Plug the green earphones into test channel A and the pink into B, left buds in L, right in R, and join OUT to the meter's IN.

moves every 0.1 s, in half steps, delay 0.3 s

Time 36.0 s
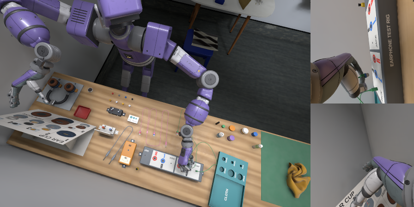C568 R382643304507563423403488481096t515488623i521606624m504606625r487607622e363592402 L565718240557549434572510569001t518466606i519444608m507455563r490457556e580661350

L500504500
hold
hold
L500504500501502498500t501490495i502510495
L500510500500502496500t502483491i503515491r500500501
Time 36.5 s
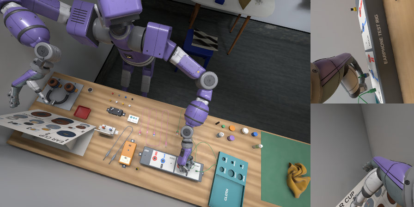C568 R382643304507563423403488481096t515488623i521606624m504606625r487607622e363592402 L565720240556546431576505565001t518466606i519444608m507455563r490457556e580662349

L500516500t502481489i504517488
L500516500t502480488i504518487
L500514500i504519487
L500512500r500500499
L500512500
L500516500
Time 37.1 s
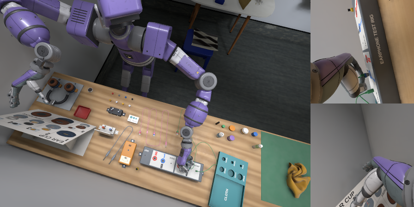C568 R382643304507563423403488481096t515488623i521606624m504606625r487607622e363592402 L565723240556545431577503564000t518465606i519444608m507455563r490457556e579664349

L499518502
L499518502
L499524502
L499528502
hold
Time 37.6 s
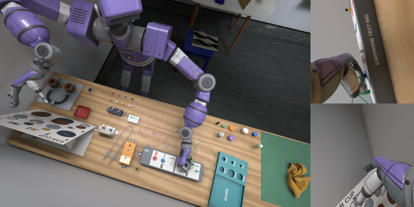C568 R382643304507563423403488481096t515488623i521606624m504606625r487607622e363592402 L565725239556545430577504564000t517465606i518444608m507455563r490457556e578666349

hold
L499516502
L499512502
hold
hold
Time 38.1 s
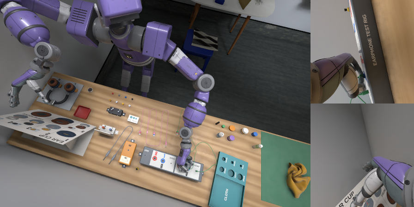C568 R382643304508563422403488481096t515488623i521606624m504606625r487607622e362592402 L565726239556544430576504564000t514465605i518444608m507455563r490457556e577667349

L497506501t504485492i503515490
L497502501t501495497i501506497
L497500501t500501500i499500500
Li500499500
L497498503t500502500i500498500
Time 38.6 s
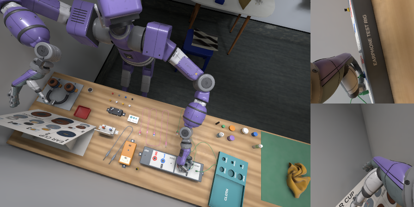C568 R382643304507563423403488481096t515488623i521606624m504606625r487607622e362592402 L565726239556545431576504564000t515465606i519444608m507455563r490457556e578667349

L495494507t500503500i500498499
L494490510t500506499i499493499m500500502r500501502
L492488514499498502500t501506501i499493499m500501506r500501505
L491484518499492508500t502503501m500500506r500503506
L488480525498486516500m500500506r500502506
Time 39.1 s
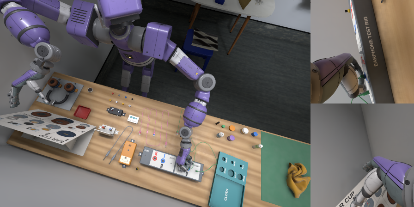C568 R382643304507563423403488481096t515488623i521606624m504606625r487607622e363592402 L564726240556545431577504564004t515467606i518441609m507455563r490457556e578666349

L490480530495480522500m500500505r500501505
L493482534494476526500m500501504r500500504e513482512
L493484534492474529500e510484508
L493484534492474529500m500500502
L494488536494474530500
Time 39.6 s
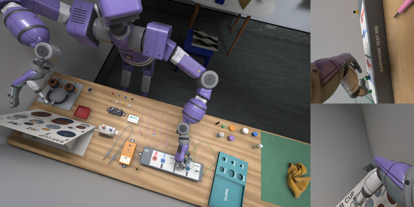C568 R382643304507563423403488481096t515488623i521606624m504606625r487607622e363592402 L562722246557550435570512570012t517472607i517434608m507456571r490460563e581662352

L496490537495476528500
L496492537495474528500
L498490538493474527500
L498492538492474529500
L498494538494474530500
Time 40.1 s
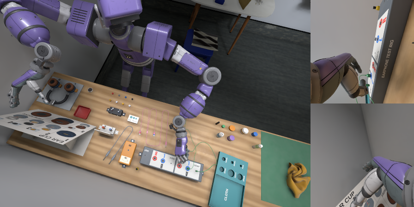C568 R382643304507563423403488481096t515488623i521606624m504606625r487607622e362592402 L560718255556561445547532582012t517472607i517434608m507456574r490460566e584659355

L499496540494474530500
L499496540495474528500
L499498539493476527500
L498498536493476527500
L499498539495474528500
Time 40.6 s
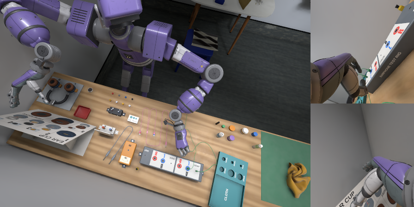C568 R382643304507563423403488481096t515488623i521606624m504606625r487607622e362592402 L559717266551573453517545588012t517472607i517434608m507456574r490460566e585656358

L499498539495474528500
L499500539495474528500
L499502540494474530500
L501504541494474530500
L501504539493474527500
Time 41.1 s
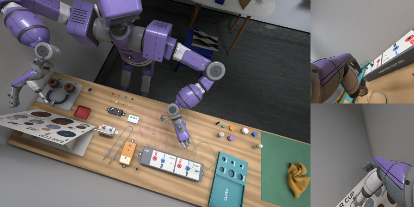C568 R382643304507563423403488481096t515488623i521606624m504606625r487607622e362592402 L559716276541582459485550585012t517472607i517434608m507456574r490460566e587653359

L501504539495476528500
L499504539495476528500
L501506539495474528500
L501508539494474530500
L499510539494476530500
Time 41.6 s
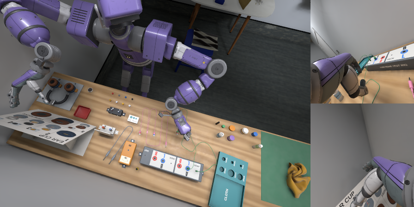C568 R382643304507563423403488481096t515488623i521606624m504606625r487607622e362592402 L558717286527588462454546575012t517472607i517434608m507456574r490460566e588650361

L501510539495474528500
L500514537495474528500
L500516537493474527500
L501518535493476527500
L500520532495476528500
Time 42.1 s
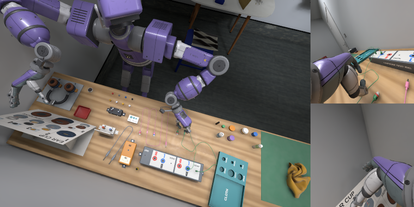C568 R382643304507563423403488481096t515488623i521606624m504606625r487607622e362592402 L558720297512592462427534560012t517472607i517434608m507456574r490460566e589645363

L500524528494476530500
L500526522495474528500
L499528513496476526500
L498524506495480524500
L499518502495486517500
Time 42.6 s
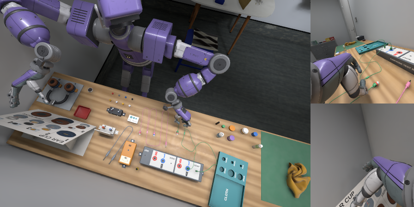C568 R382643304507563423403488481096t515488623i521606624m504606625r487607622e362592402 L557724305497590457410516540012t517472607i517434608m507456574r490460566e589643364

L500512500498492510500
L499508497
hold
hold
hold
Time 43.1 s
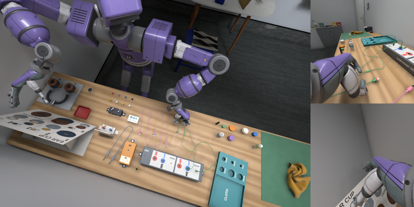C568 R382643304507563423403488481096t515488623i521606624m504606625r487607622e362592402 L557730307488587453403501525012t517472607i517434608m507456574r490460566e589644364

L499504493
L496508483500498500500
L492518471
L491526464500498500500
L490534466500498500500
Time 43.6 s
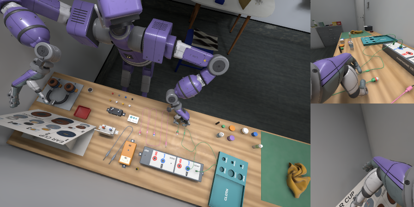C568 R382643304507563423403488481096t515488623i521606624m504606625r487607622e362592402 L556731305488587453403500525012t517472607i517434608m507456574r490460566e589645364

L492536473500496500500
L494534483
L498526488t501497499i500503500
L500518496t501495499i501505500
Lt501495500
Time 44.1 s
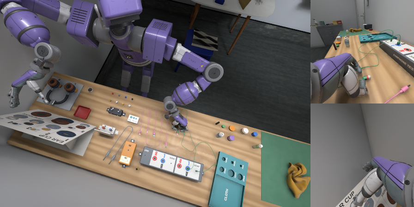C568 R382643304507563423403488481096t515488623i521606624m504606625r487607622e363592402 L554738298489587453402500522012t517472607i517434608m507456574r490460566e587656361

L500504500i500505500
Li500505500
Lt500499500i501505500
Lt499498500i500503500
Lt500499499i501502499m500500499
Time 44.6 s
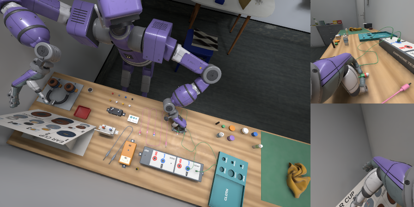C568 R382643304507563423403488481096t515488623i521606624m504606625r487607622e363592402 L554741297490587453402500522004t518467606i518440608m507456574r490460566e585660360

Lt500496497i501504497m500500497r500500497
Lt500493496i501507496
Lt500496498i500504498m500500497r500500497
Lt500497499i500504499m500500497r500500497
Lm500500497
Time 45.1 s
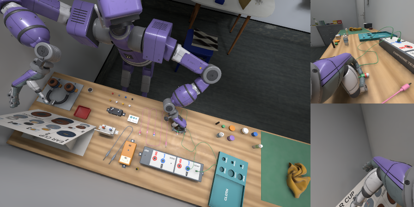C568 R382643304507563423403488481096t515488623i521606624m504606625r487607622e362592402 L554741297490587453402500522002t518466606i519443607m507456572r490460564e585660360

Lm500500497r500500497
Lm500500497r500499497
L500500500
L500496500m500500497
L500492500501504496500m500499498r500499499
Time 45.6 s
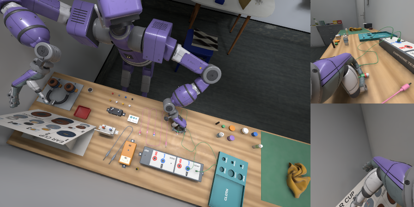C568 R382643304507563423403488481096t515488623i521606624m504606625r487607622e362592402 L554741297490587453402500522001t518466606i518443608m507456568r490460560e585660360

L501482498503510488500
L500472496504518480500
L501464492506522474500
L500460489508526471500
L499460487506526470500
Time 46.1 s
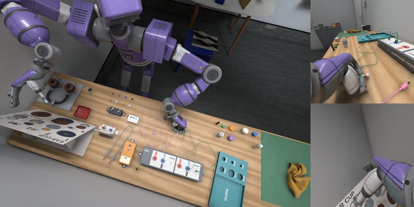C568 R382643304507563423403488481096t515488623i521606624m504606625r487607622e362592402 L554739297492589454404505526002t518466606i518443608m507455565r490458557e586659360

L498462484506528470500
L499462480506528470500
L499464476506526470500
L500466474506526470500
L499470471506526470500
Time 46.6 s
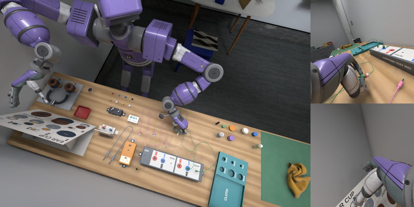C568 R382643304507563423403488481096t515488623i521606624m504606625r487607622e363592402 L554729294505591460416526548002t518466606i518443608m507455565r490458557e586656360

L498470469506528470500
L496474466506526470500
L499476465506526470500
L497478464508526471500t501497499i501505497
L498478462508528471500i501504498
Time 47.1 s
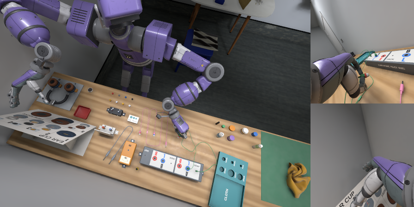C568 R382643304507563423403488481096t515488623i521606624m504606625r487607622e363592402 L555721286521590462440543568002t518466606i518443608m507455565r490458557e586655359

L496482462506528470500
L498486462506528470500i501505497m500500499r500499499
L499486461506526470500i501504498e496498490
L497488460506526470500t500497499
L498490458506528470500
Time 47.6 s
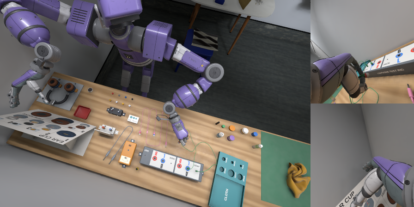C568 R382643304507563423403488481096t515488623i521606624m504606625r487607622e363592402 L555715277535585460471550581002t518466606i519443608m507455565r490458557e586655358

L497494460508528471500
L497494460506526470500t500496498i500505497
L495496459506526470500t501495498i501506497
L497498460506526470500t501494497i501507496m500500499
L498500458506528470500t501493497
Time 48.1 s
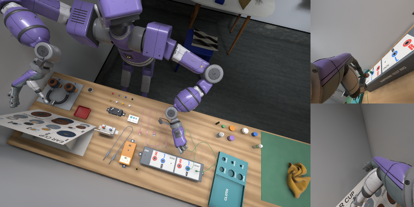C568 R382643304507563423403488481096t515488623i521606624m504606625r487607622e363592402 L554712266547576456505548588002t518466606i519443608m507455564r490457556e585656356

L498504458506528470500t501492496i501508495r500500499
L497508460508528471500i502507496
L497508460508526471500t501491497i502508496
L496512462506526470500
L498516462506528470500
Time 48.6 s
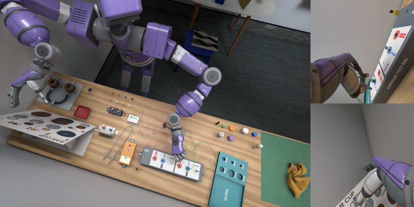C568 R382643304507563423403488481096t515488623i521606624m504606625r487607622e362592402 L554712255555565447537538585001t518466606i519444607m507455563r490457556e583658353

L498520469507528473500
L498522473508526471500t500493496
L499524482507524473500t501492496i501509495
L498524488505522476500t501493496i500508495
L500518494502516484500t500493496i500508496
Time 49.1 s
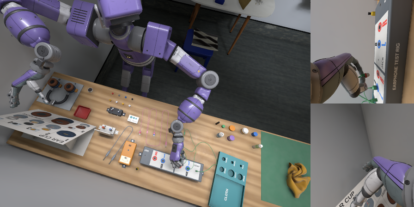C568 R382643304507563423403488481096t515488623i521606624m504606625r487607622e362592402 L553715246557554438562521576001t518465607i520443608m507455563r490457556e580661350

L499512497502510490500t499496498i499505498
Lt500496498r500500501
L500502500m500500501
hold
hold
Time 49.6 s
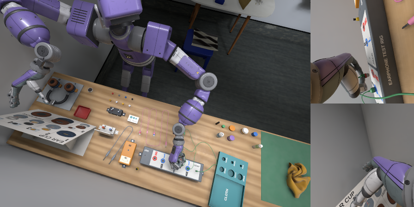C568 R382643304507563423403488481096t515488623i521606624m504606625r487607622e362592402 L553720243556546431576505565002t518466606i519444608m507455563r490457556e579663348

hold
L498506499t500493497i501507496m500500501r500500501
L498510499501500498500t501490495i502510494
L498514499m500500499r500500499
L500514500r500500499
L500514500
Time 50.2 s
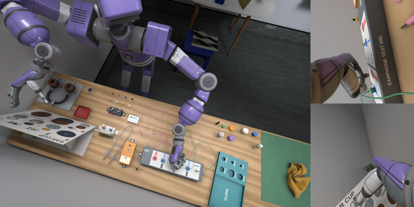C568 R382643304507563423403488481096t515488623i521606624m504606625r487607622e362592402 L553721243555547431576505565001t518466606i518444608m507455564r490457557e579663348

L500512500
L500512500
L500512500
L500516500
L500518500e494504493
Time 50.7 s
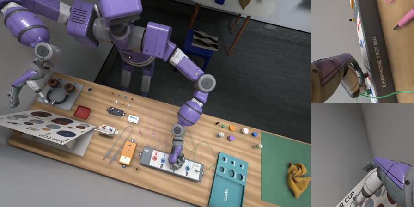C568 R382643304507563423403488481096t515488623i521606624m504606625r487607622e362592402 L553724243556546431576504565001t518466606i519444608m507455563r490457556e578665348

L499522502t501488494i502511494
L500526500t503486493i503513492
Lt503484492i503515491
Lt505483491i504517489
L498514499t505481490i504518488
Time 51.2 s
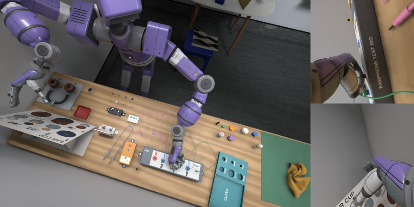C568 R382643304507563422403488481096t515488623i521606624m504606625r487607622e362592402 L553726243556546431576505565001t515465606i519444608m507455563r490457556e577666347

L498510499t506480489i504519487
L500508500
hold
hold
L498506499t505482490i503517488m500500501
L498504499t504491496i501507494m500501505r500501504
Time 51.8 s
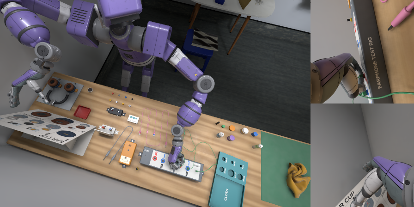C568 R382643304507563423403488481096t515488623i521606624m504606625r487607622e363592402 L553727243556546431576505565000t514465606i519444608m507455563r490457556e577666347

L497502501t503501500i499496498m499499507r500500506
L497500503t503506502i499492500m499501510r500502509
L494498504t503507503i499491501
L496494505t502506502i499494501m500501504
L495492507t500501499i499498500
L494490510499498502500i500501500
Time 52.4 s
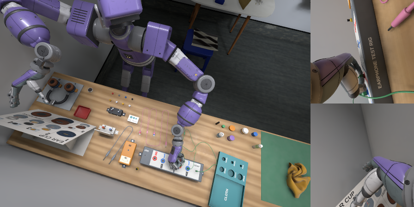C568 R383643304507563423403488481096t515488623i521606624m504606625r487607622e363592402 L553727243556546431576504565004t517467606i518440607m506456570r490458562e577666347

L490486513497492507500
L489484517494484515500
L490482520494478521500
L491484522492474525500
L491486522491472527500
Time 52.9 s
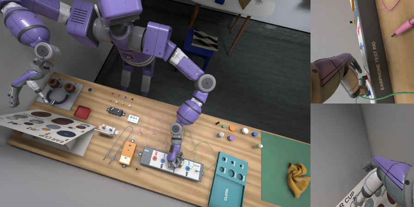C568 R382643304507563423403488481096t515488623i521606624m504606625r487607622e363592402 L551724245556547432575506566011t517471606i518435608m506457574r490459566e578664348

L488486523491472529500
L490486524493472527500
L490488524493472527500
L490490524491472527500
L491492527491472527500
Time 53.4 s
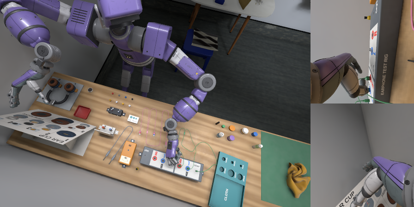C568 R382643304507563423403488481096t515488623i521606624m504606625r487607622e362592402 L548721251559555441555526580010t517471606i518435608m506457574r490459566e578665349

L491492527491472529500
L491492527493472527500
L491492527493472527500
L491494527491472527500e495506496
L491496529491472527500
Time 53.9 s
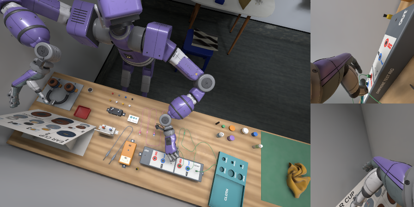C568 R382643304507563423403488481096t515488623i521606624m504606625r487607622e362592402 L546718258557566451525542587010t517471606i518435608m506457574r490459566e578667350

L491496527491472527500
L492498529493472527500
L492498529493472527500
L493498527493472527500
L491500529491472529500
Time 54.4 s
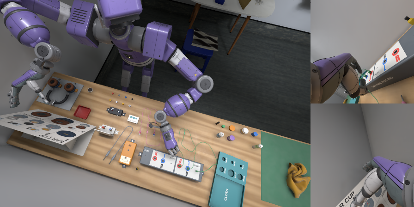C568 R382643304507563423403488481096t515488623i521606624m504606625r487607622e363592402 L544717265550576459492551586010t517471606i518435608m506457574r490459566e576670349

L493502527491472527500
L492502529493472527500
L493504527493472527500
L492506529493472527500
L495508528493472527500
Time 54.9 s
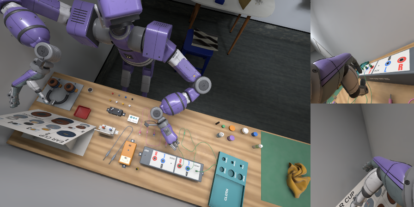C568 R382643304507563423403488481096t515488623i521606624m504606625r487607622e363592402 L541717273539585464459551576010t517471606i518435608m506457574r490459566e575673349

L493508527491472527500e495512502
L493510527491472527500
L493512527493472527500
L494516526493472527500
L493518523493472527500
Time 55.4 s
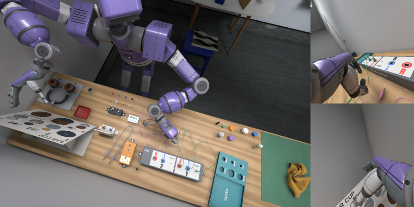C568 R382643304507563423403488481096t515488623i521606624m504606625r487607622e362592402 L539719281525591466430541559010t517471606i518435608m506457574r490459566e573677350

L494522519493472527500
L496524516491472527500
L496526511491472527500
L495526507491472527500
L497522503494474526500e494514509
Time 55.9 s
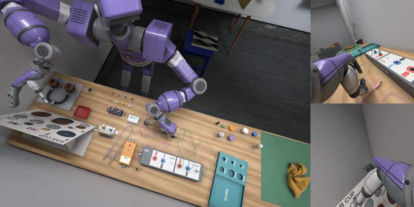C568 R382643304507563423403488481096t515488623i521606624m504606625r487607622e363592402 L537722286512593465412526539010t517471606i518435608m506457574r490459566e572682353

L498520499493478523500e497510507
L499514497495484517500
L498510499498492510500
L501504498499496504500
hold
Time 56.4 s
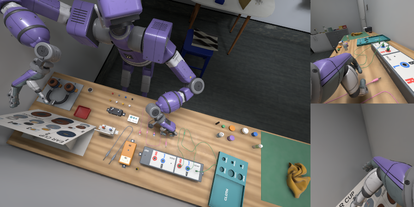C568 R382643304507563423403488481096t515488623i521606624m504606625r487607622e362592402 L535729288499591459401504513010t517471606i518435608m506457574r490459566e570686356

hold
hold
L499502493
L498508484
L497518471
L495526464500502500500
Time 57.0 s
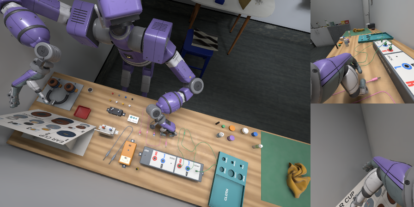C568 R382643304507563423403488481096t515488623i521606624m504606625r487607622e363592402 L535730288496591458400500509010t517471606i518435608m506457574r490459566e570687356

L496534466
L498536473
L499532482
L497526490t500497500i500503500
L500516496t500495500i500505500
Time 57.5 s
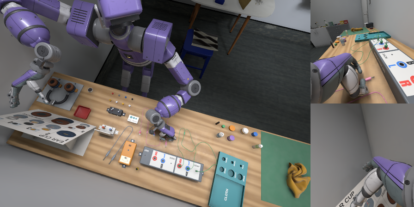C568 R382643304507563423403488481096t515488623i521606624m504606625r487607622e363592402 L534736281496591458400500509010t517471606i518435608m506457574r490459566e566690354

L501510498i501505500
Lt500497500i501506500
Li501505500
Lt500498500i500505500
Lt500498500i500505500
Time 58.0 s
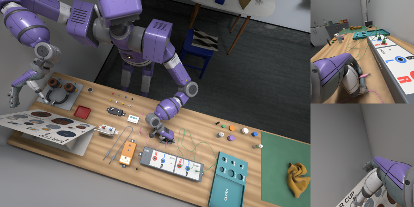C568 R382643304507563423403488481096t515488623i521606624m504606625r487607622e363592402 L534741278496591458400500509004t517467606i518439608m506457574r490459566e563692353

Lt500497500i501505500
Lt500500499i500502499
Lt500496497i501504496m500500498r500500498
Lt501493496i501507495m500500497r500500497
Lt501495497i501504497m500500497
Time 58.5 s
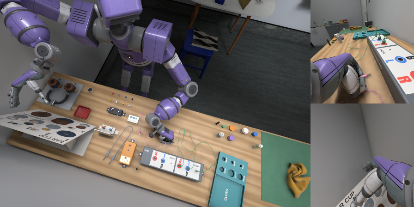C568 R382643304507563423403488481096t515488623i521606624m504606625r487607622e362592402 L534741278496591458400500509000t518465607i519446609m506457574r490459566e563692353

Lt500498499i500502499m500500497r500500497
Lm500500497r500500497
Lm500500497
Lm500500497r500499497
L500496500501500498500t500496499i500504499m500500497
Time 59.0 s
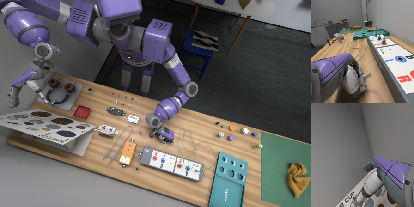C568 R382643304507563423403488481096t515488623i521606624m504606625r487607622e363592402 L534742278496591458400500510000t518465606i519446607m506457571r490459563e563693353

L500492500501502496500
L501486498504510489500m500499498r500499498
L501480498506518481500e506484485
L501474496506522474500e507480483
L501472496508524471500
